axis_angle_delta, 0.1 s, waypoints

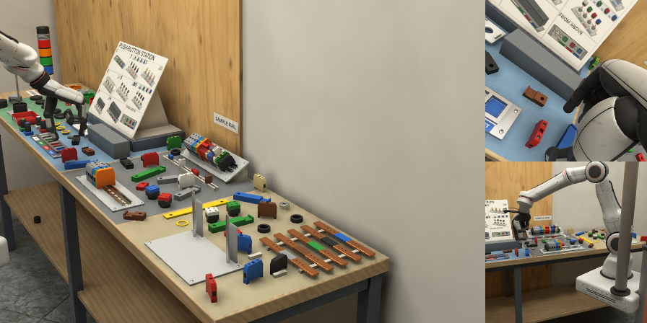R 654 188 883, -1 -1 -100, 93 -37 -1, 41, tips 22 23 177, 22 109 178, 9 62 105, -14 57 93, -31 56 84. Base. Camera -709 -1437 1532, 77 53 -34, 57 -82 0

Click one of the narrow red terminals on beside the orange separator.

position: 0.6 1.5 -1.6; rotation: 0.68 -0.47 0.56 0.8; thumb: -0.1 0.0 0.0; index: 0.0 0.0 0.0; middle: 0.0 0.0 -0.1; little: 0.1 0.0 -0.1
base: 0.0 0.1 0.0
